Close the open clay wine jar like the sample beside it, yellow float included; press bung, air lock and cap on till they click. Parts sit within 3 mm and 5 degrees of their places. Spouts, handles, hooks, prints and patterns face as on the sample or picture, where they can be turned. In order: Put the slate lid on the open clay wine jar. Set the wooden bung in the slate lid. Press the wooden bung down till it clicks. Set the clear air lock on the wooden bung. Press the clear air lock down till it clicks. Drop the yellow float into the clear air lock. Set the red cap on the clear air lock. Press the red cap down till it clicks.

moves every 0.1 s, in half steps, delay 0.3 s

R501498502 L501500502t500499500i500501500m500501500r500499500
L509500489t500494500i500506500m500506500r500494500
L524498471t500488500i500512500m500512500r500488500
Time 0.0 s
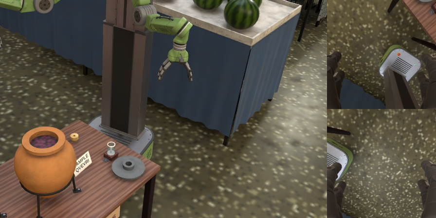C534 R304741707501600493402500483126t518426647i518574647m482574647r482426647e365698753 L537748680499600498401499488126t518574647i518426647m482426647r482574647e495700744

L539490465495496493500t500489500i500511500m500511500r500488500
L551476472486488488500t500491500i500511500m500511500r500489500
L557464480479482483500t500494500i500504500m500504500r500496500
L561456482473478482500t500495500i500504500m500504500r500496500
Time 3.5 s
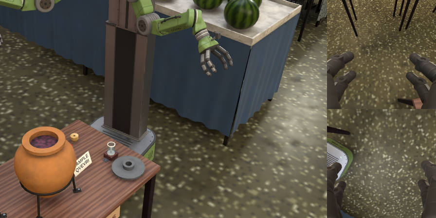C534 R303741715501600493401501489126t518426647i518574647m482574647r482426647e367698757 L580714645551564443425500434091t518554647i518447647m482447647r482553647e502707732

B507535422
B507535421
B506534422
B506532427
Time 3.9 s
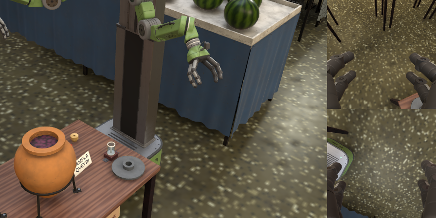C534 R304741739500600493400500509126t518426647i518574647m482574647r482426647e375698768 L562714616539564434414500449091t518554647i518447647m482447647r482553647e502707717

B506529434
B505526443
B503521454
B502515466
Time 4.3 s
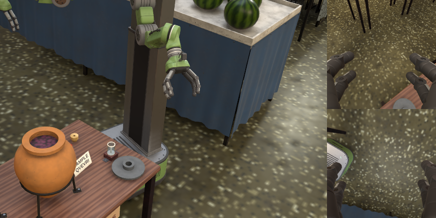C534 R311741766498600493405500531126t518426647i518574647m482574647r482426647e386698779 L535714589523564427405500470091t518554647i518447647m482447647r482553647e499707701

B501509479
hold
hold
hold
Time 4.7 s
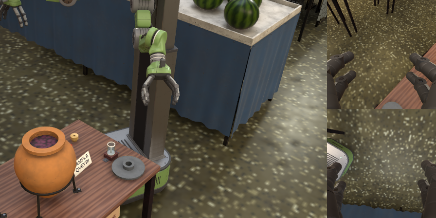C534 R318741782497600494410500544126t518426647i518574647m482574647r482426647e394698784 L515715574513565425401500483091t518554647i518447647m482447647r482553647e495707691

hold
hold
hold
hold
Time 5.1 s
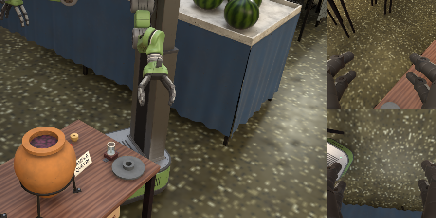C534 R319741784497600494411500545126t518426647i518574647m482574647r482426647e395698784 L513714574512564424401500485091t518554647i518447647m482447647r482553647e495707690

hold
hold
hold
R501506502e500506500 L501506502e500506500
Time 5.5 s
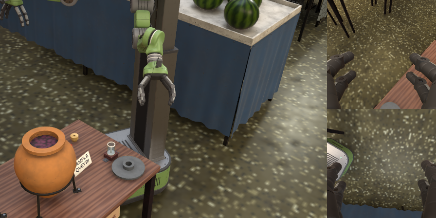C534 R319741784497600494411500545126t518426647i518574647m482574647r482426647e395698784 L513714574512564424401500485091t518554647i518447647m482447647r482553647e495707690

R503520501e500520500 L503520501e500522500
R503536501e500536500 L503538501e500536500
R502546499e500546500 L503548501e498544501
R500548500e500548500 L500550500e499546503
